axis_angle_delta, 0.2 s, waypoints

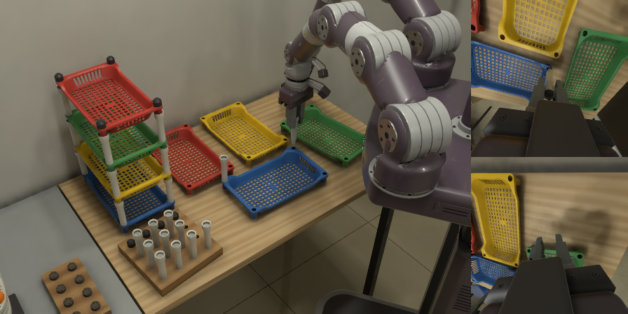R 450 -425 92, 28 16 -95, -29 -92 -25, 25. L 377 -220 137, 0 -1 -100, -46 -89 1, 22. Base. Camera 92 994 1037, 28 -71 -64, -94 -35 -2

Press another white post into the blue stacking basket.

right position: 0.0 0.0 0.0
left position: 0.0 0.1 0.1; gripper: 0.0
base: 0.0 0.0 0.0
